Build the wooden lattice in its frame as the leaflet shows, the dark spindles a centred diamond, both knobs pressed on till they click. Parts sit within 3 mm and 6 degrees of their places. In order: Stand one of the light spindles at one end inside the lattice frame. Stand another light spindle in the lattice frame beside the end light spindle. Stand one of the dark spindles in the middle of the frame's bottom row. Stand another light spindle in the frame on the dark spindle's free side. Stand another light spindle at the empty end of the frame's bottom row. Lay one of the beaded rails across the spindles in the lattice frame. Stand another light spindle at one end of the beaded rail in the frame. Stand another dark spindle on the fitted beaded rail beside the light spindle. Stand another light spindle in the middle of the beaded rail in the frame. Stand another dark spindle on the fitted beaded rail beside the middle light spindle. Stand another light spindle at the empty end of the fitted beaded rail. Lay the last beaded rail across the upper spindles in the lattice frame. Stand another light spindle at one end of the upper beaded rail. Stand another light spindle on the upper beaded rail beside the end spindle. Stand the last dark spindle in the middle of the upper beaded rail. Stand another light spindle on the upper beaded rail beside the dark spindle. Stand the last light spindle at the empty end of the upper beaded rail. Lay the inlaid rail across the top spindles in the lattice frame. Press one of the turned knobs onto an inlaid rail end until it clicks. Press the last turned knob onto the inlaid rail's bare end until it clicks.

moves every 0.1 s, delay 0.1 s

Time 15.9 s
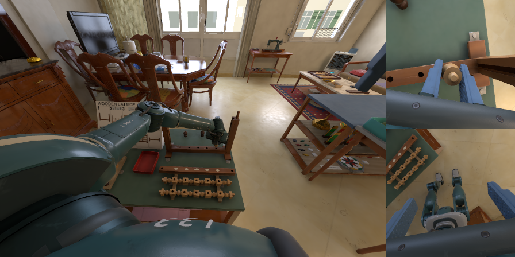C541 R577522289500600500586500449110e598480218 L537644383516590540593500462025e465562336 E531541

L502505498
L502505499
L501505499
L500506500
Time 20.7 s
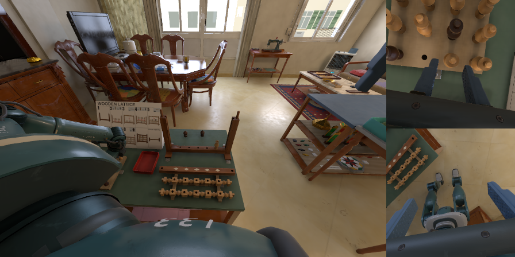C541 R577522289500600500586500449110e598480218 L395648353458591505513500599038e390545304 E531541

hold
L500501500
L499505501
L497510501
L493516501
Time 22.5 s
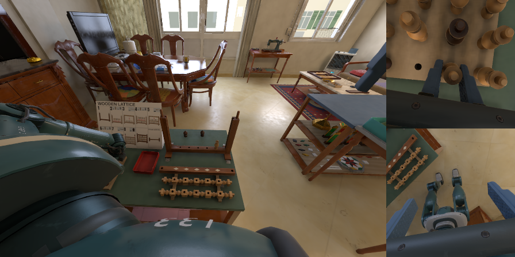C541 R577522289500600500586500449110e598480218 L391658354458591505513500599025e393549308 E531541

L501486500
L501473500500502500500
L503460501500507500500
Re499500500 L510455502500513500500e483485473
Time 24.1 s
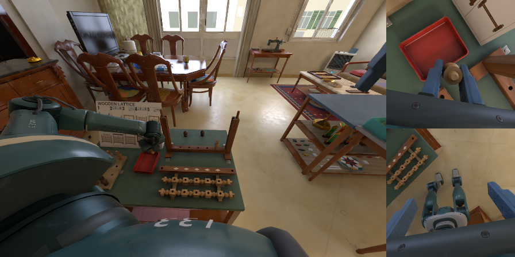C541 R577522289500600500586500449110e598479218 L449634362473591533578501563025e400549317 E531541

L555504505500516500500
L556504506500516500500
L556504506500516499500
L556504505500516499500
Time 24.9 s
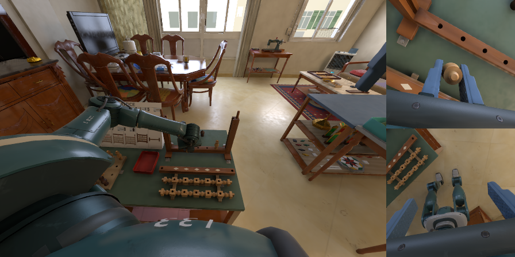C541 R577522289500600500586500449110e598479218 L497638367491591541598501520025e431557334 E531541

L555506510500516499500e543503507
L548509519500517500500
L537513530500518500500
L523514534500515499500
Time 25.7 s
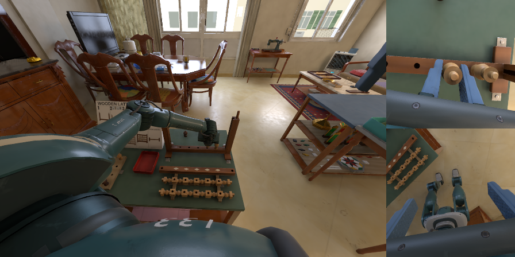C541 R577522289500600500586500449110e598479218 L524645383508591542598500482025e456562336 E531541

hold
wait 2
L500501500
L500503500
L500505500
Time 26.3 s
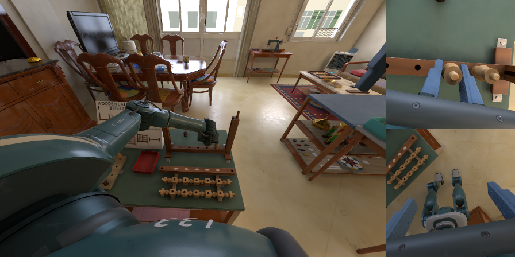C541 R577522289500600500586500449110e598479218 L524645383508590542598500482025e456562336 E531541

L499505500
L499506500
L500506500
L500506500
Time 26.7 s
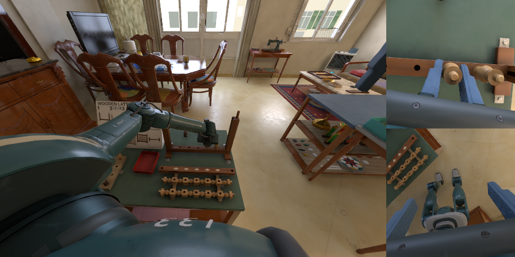C541 R577522289500600500586500449110e598479218 L524647383508590542598500482025e456563336 E531541

L500506500
L500506500
hold
hold
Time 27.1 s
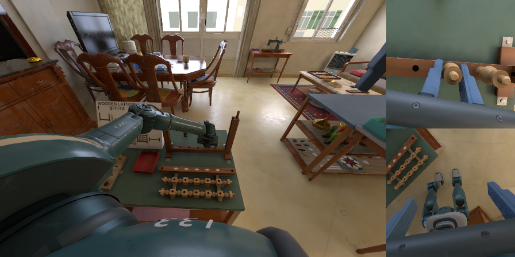C541 R577522289500600500586500449110e598479218 L524650383508590542598500482025e457564336 E531541

hold
L500502500499500501513
hold
hold
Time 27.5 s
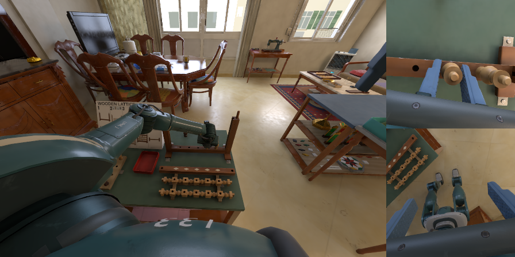C541 R577522289500600500586500449110e598479218 L524650383507591542598501482034e458564336 E531541

hold
L499497496500499499500
L498493489500496500500
L495488480500492500500
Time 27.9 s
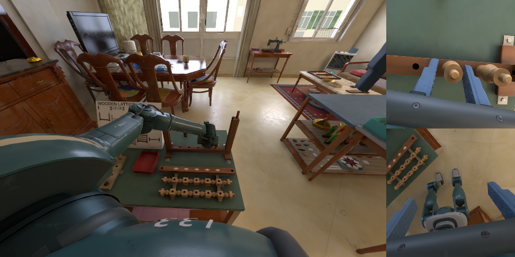C541 R577522289499600500586500449110e598479218 L523649382507591541599500484038e457564336 E531541

L490482469500487500500
L480480466501484500500
L468483473501482500500
L457489482500482500500
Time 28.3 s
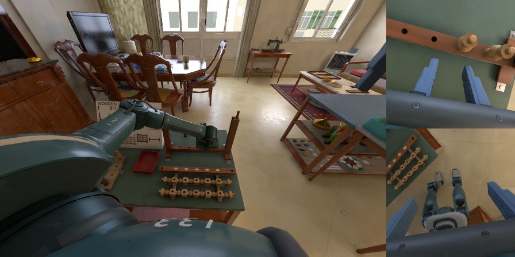C541 R577522289499600500586500449110e598479218 L517642370499590543600500503038e451561337 E531541

L449494491499482501500
L445496496499483501500
L444497497500483500500
L444497496500483500500
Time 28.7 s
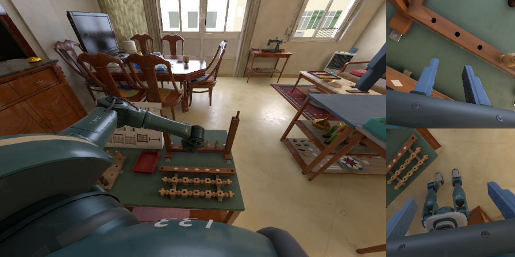C541 R577522289499600500586500449110e598479218 L496639366488591541596500528038e436558335 E531541

L444497495500484501500
L445496493500484501500
L446496491500484500500
L446496489500484500500
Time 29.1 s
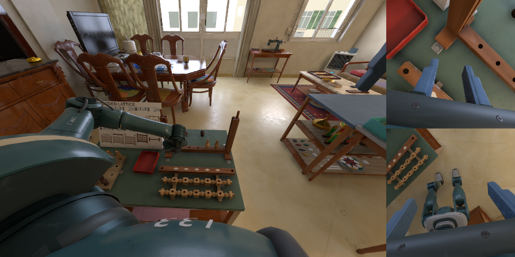C541 R577522289499600500586500449110e598479218 L472638363478591537586500551038e419555329 E531541

L446497486500484500500
L448497484500484501500
L449496482500484501500
L449496479500485500500
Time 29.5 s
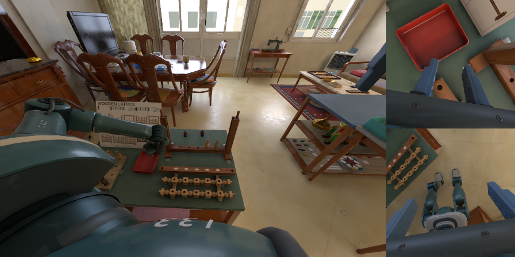C541 R577522289499600500586500449110e598479218 L449636357470590531572500570038e404551320 E531541

L450496477500486500500
L451496475499486500500
L453496473499486500500
L453496472500486500500
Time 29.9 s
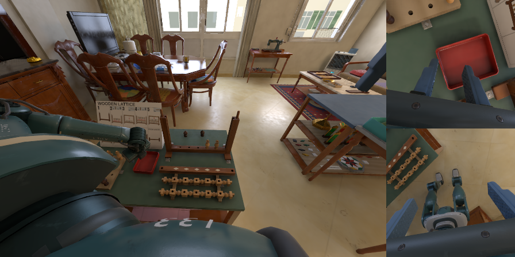C541 R577522289499600500586500449110e598479218 L428635347465591523555500583038e391545306 E531541

L453496472500486501500e479485464
L453498472500486501500
L454501472500485500500
L458510474500484500500
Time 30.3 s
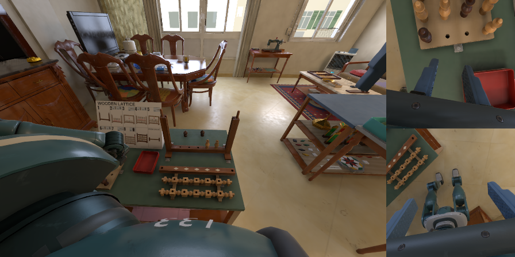C541 R577521289499600500586500449110e598479218 L410633337461591517540500592038e383538291 E531541

L467525480500484500500
L478533487500486500500
L490530494500490500500
L497520498500495501500
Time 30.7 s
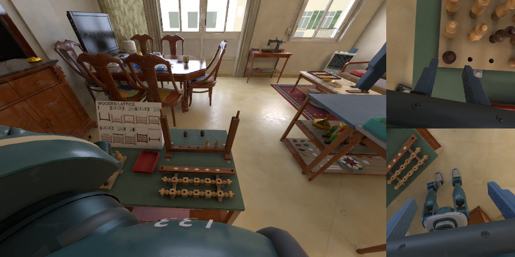C541 R577521289500600500586500449110e598479218 L395644327458591507516500599038e382536288 E531541

hold
hold
hold
hold
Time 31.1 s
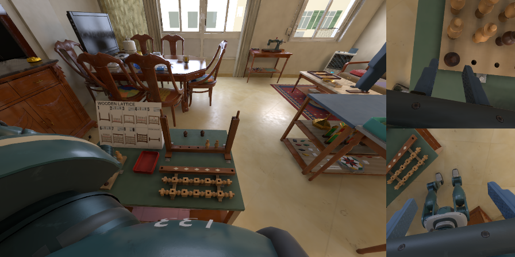C541 R577521289500600500586500449110e598479218 L395647327457590506513500599038e383538292 E531541

L498505501
L496511501
L493517501500499499500
L490520501
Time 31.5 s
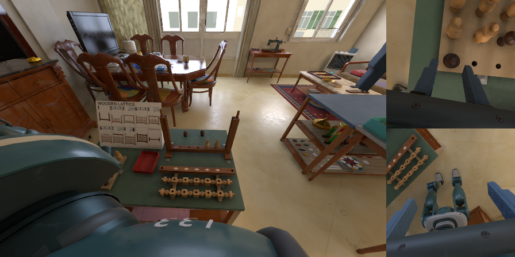C541 R577521289500600500586500449110e598479218 L394649328458590506513500599038e384539294 E531541

L491518501
L494513501
L497507500
hold
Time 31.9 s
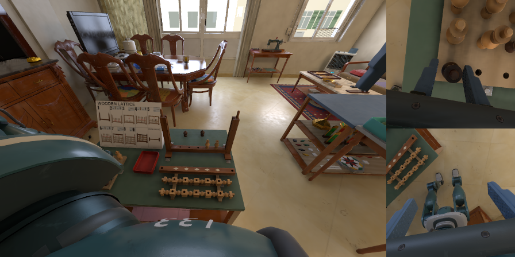C541 R577521289500600500586500449110e598479218 L390657328458591505512500599038e386542298 E531541

hold
L500499500500500500477
hold
hold
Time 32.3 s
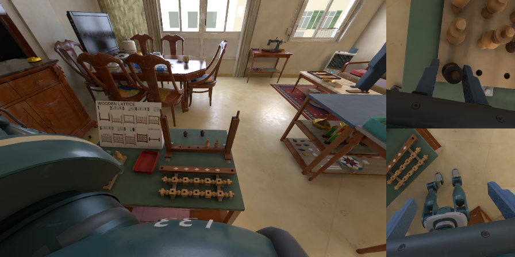C541 R577521289500600500586500449110e598479218 L390657328458591505513500599031e386542298 E531541

hold
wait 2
L500499500
L500492500
L500482501500501500500
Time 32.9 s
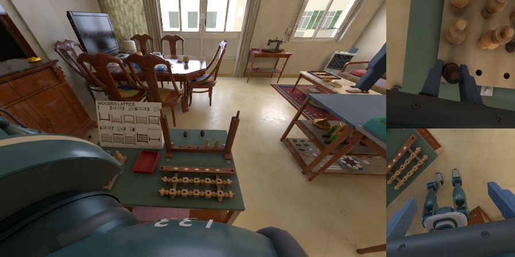C541 R577521289500600500586500449110e598479218 L390657328458591505513500599025e386542298 E531541

L502467501500505500500e487487472
L505457502500509500500e486484464
L513456507500514500500e490485470
L522462513499517500500e495492482
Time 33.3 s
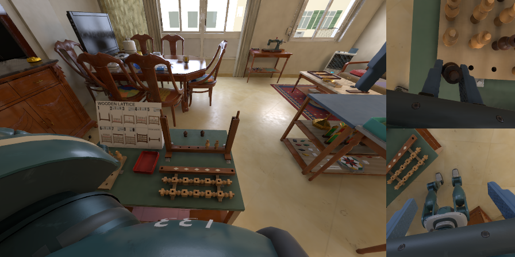C541 R577522289500600500586500449110e598479218 L391645329459591509519500598025e381537287 E531541

L534475520499518500500
L543487524500517500500
L547495526500516501500
L548500527500515500500
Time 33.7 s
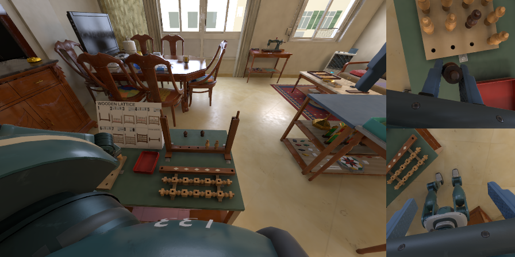C541 R577522289500600500586500449110e598479218 L404633336462591518543500590025e381536286 E531541

L548502527500515500500
L548502526500514500500
L548502525500514500500
L549502525500515499500
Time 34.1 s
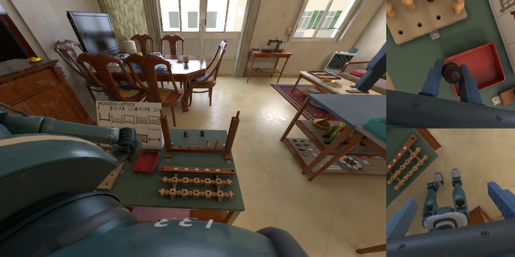C541 R577522289500600500586500449110e598479218 L425633347466591526562501579025e388543301 E531541

L549502523500515499500
L550503522500515500500
L551503520501515500500e531510530
L552503518501514500500
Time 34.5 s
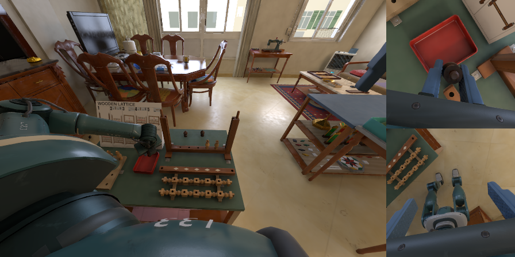C541 R577522289500600500586500449110e598479218 L446634357473591532577501563025e399549315 E531541

L552503516500514500500
L552505513500514499500
L553505511500515499500
L554505508500515500500
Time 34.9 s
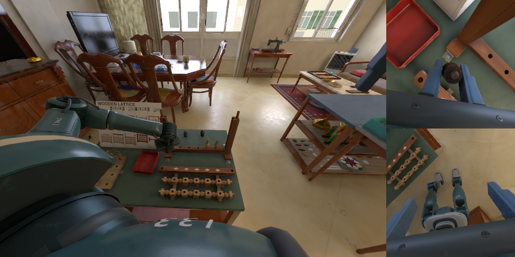C541 R577522289500600500586500449110e598479218 L469636364480591537589500546025e413553326 E531541

L554505506500514500500
L554506506500514499500
L552507510500515499500
L549509515500516500500
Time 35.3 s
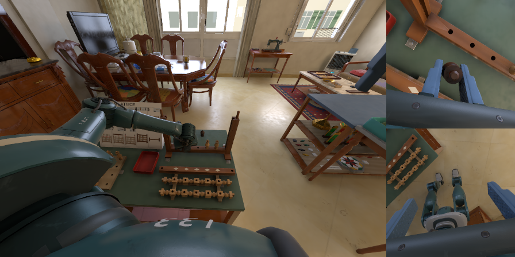C541 R577522289500600500586500449110e598479218 L492638367489591541597500526025e429558333 E531541

L539512526500516500500
L526514535500515499500
L512512533500512499500
L504508524500508499500
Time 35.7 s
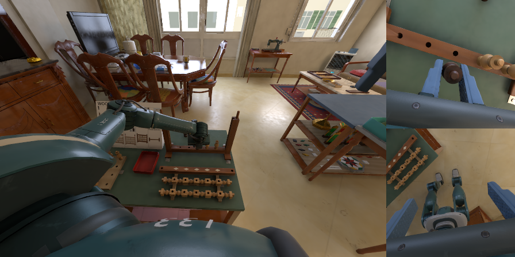C541 R577522289500600500586500449110e598479218 L508642376497591542600501506025e443561336 E531541

L500504513
hold
hold
hold
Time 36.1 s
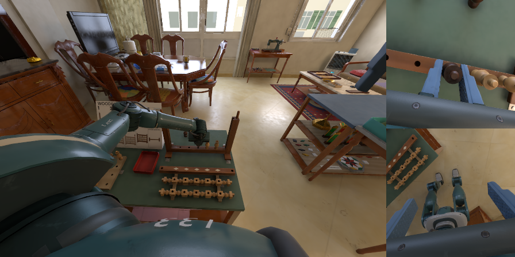C541 R577522289500600500586500449110e598479218 L510645384502591542600500496025e445562336 E531541

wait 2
L499501499
L499503499
L499505498
L499506499
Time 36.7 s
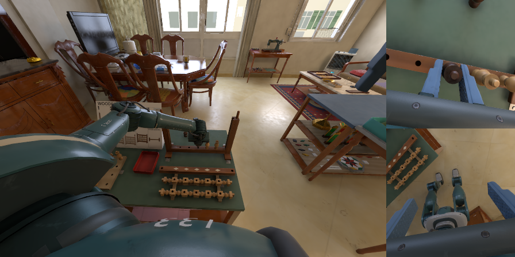C541 R577522289500600500586500449110e598479218 L510646384502591542600500496025e445562336 E531541

L500506499
L500506500
L500506500
L500506500
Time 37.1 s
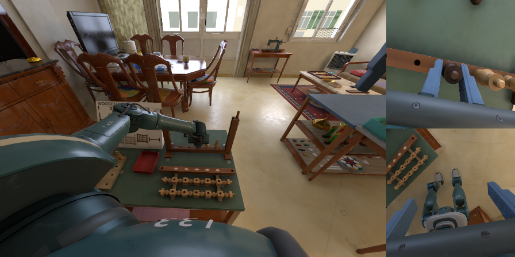C541 R577522289500600500586500449110e598479218 L510648383502591542600500496025e446564335 E531541

L500505500
hold
hold
hold
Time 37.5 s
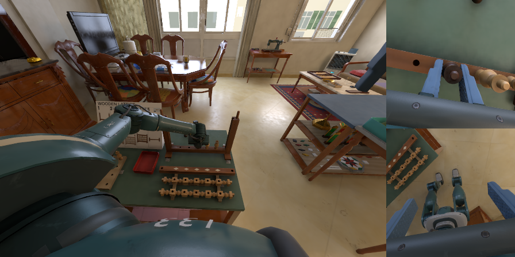C541 R577522289500600500586500449110e598479218 L510650384502591542600500496025e446564335 E531541

L500500500
hold
hold
hold
L500500500500500500513
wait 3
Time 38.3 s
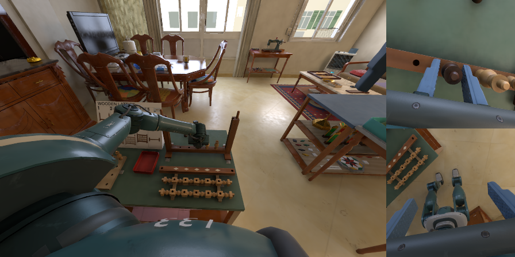C541 R577522289500600500586500449110e598479218 L510650383502591542600500496038e446564335 E531541

L500499499500499500500
L499496492500497500500
L497491482500493500500
L495484470500488500500
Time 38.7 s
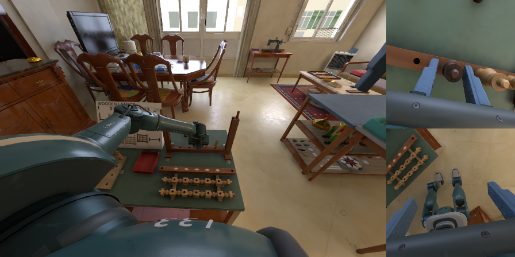C541 R577522289500600500586500449110e598479218 L509649382501591542600500498038e446564335 E531541

L490480465501484501500
L476482470501481501500
L462487478500481500500
L450492487499481500500
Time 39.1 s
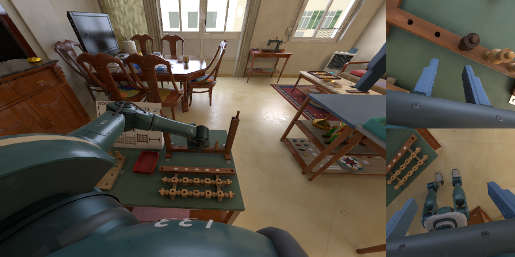C541 R577522289499600500586500449110e598479218 L504642369492590542598500519038e440562335 E531541

L445496493499481500500
L443497496500482501500
L443496497500482501500
L443495498500482500500
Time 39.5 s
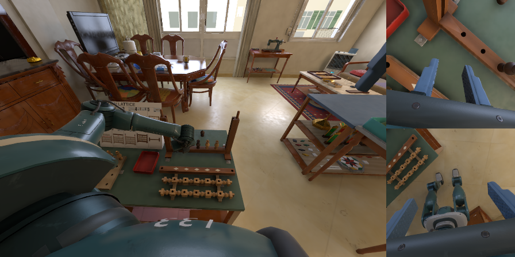C541 R577522289499600500586500449110e598479218 L482639365481591538589500545038e424559331 E531541

L443496498500483500500
L443496498500484500500
L444496499500484501500
L445495500500483501500
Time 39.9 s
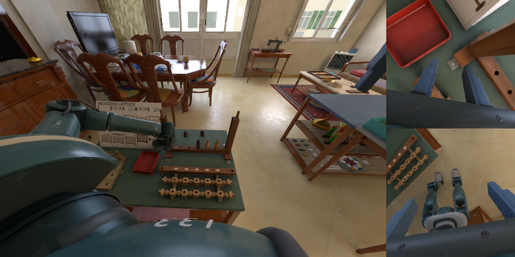C541 R577522289499600500586500449110e598479218 L457637365472591532575500566038e409554323 E531541

L444495501500484500500
L444496501500484500500
L444496501500485500500
L445496502500485500500
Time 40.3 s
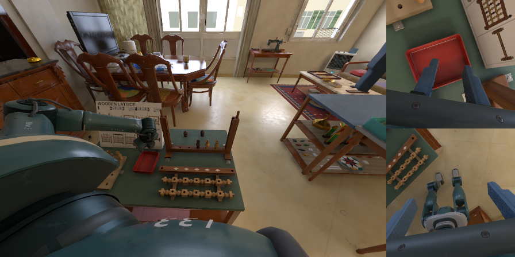C541 R577522289499600500586500449110e598479218 L433635365465591524557500582038e398549314 E531541

L445496503500485500500
L445499503500485500500
L448505502500484501500
L458520502500483501500
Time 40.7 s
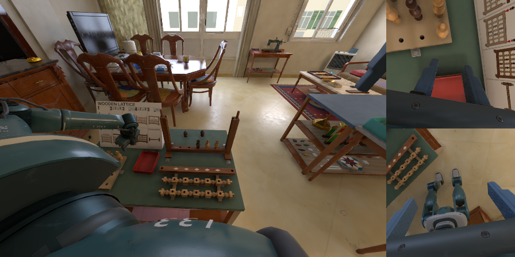C541 R577522289499600500586500449110e598479218 L412634366462591517540500592038e391545306 E531541

L470531501500484500500
L485531501500488500500
L495523500500493500500
L500512500500497500500
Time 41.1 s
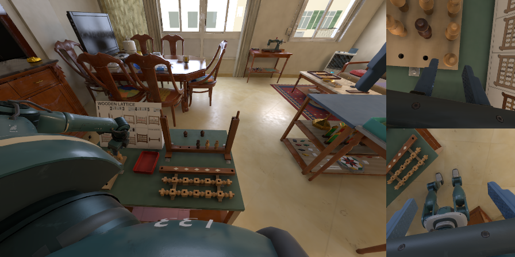C541 R577522289500600500586500449110e598479218 L396643366458591507517500599038e393548309 E531541

hold
hold
L500501499
L498505500
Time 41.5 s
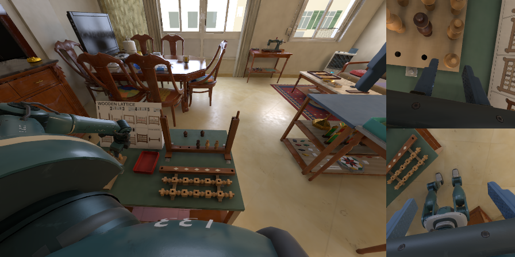C541 R577522289500600500586500449110e598479218 L396648366458591505512500599038e395549311 E531541

L496510500
L494516501
L492520501e508506508
L493518501
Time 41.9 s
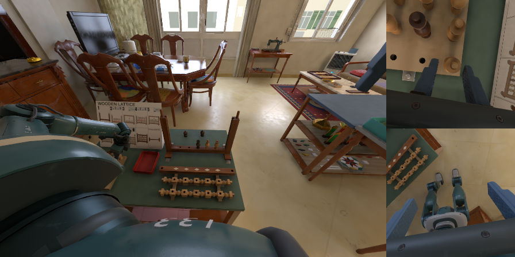C541 R577522289500600500586500449110e598479218 L394653366458591505513500599038e396551312 E531541

L495511502501500500500
L497506500
L499502500
hold
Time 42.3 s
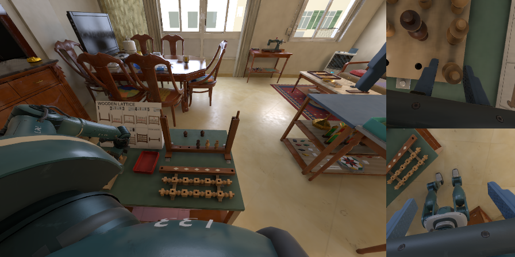C541 R577522289500600500586500449110e598479218 L392658367458591505513500599038e398553314 E531541

L500500500500500500477
hold
hold
hold
hold
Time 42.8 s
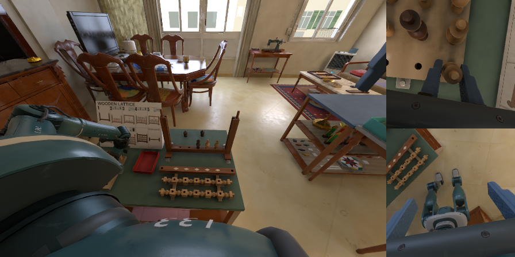C541 R577522289500600500586500449110e598479218 L392658367458591505513500599026e398553314 E531541

hold
L500498500
L500491500
L500481500500501500500
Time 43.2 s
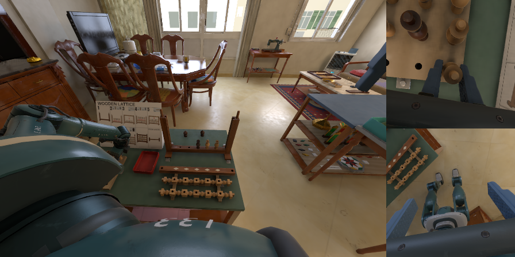C541 R577522289500600500586500449110e598479218 L392657367458591505513500599025e398553314 E531541

L502467500500505500500
L506456500500510500500
L516456500500514500500
L526463499499517500500
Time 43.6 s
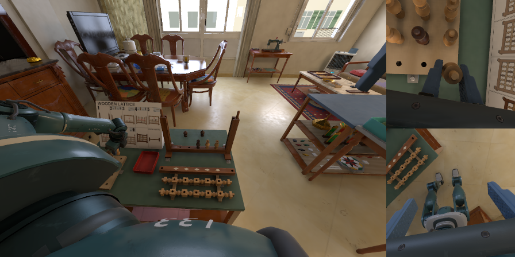C541 R577522289500600500586500449110e598479218 L394642367459591510523499597025e392546308 E531541

L539476499499518500500
L548488498500518500500
L553496498500517500500
L555500497500516500500
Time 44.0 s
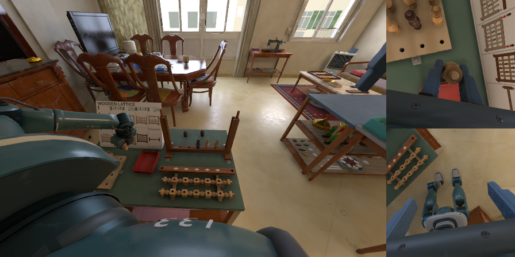C541 R577522289500600500586500449110e598479218 L411633366463591520547500588025e390544304 E531541

L556503497500515500500
L555503498500515500500
L555503499500515500500
L555504499500515500500e523509523
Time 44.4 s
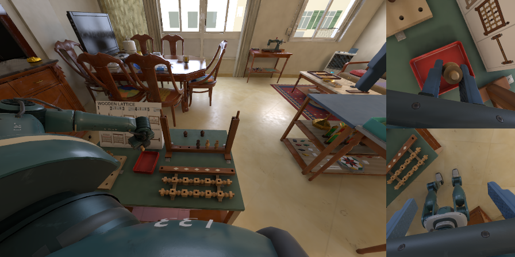C541 R577522289500600500586500449110e598479218 L432633365467590527564500577025e395547311 E531541

L555504499499516500500
L555504501500516500500
L555505502500515500500
L555506503500515499500
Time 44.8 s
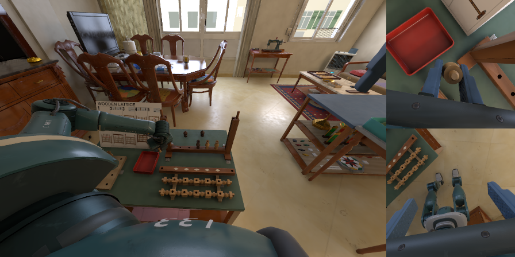C541 R577522289500600500586500449110e598479218 L458636365475590535581500558025e406552321 E531541

L555506505500515499500
L555507507500515500500
L553508511500516500500
L549510517500517500500e538507514
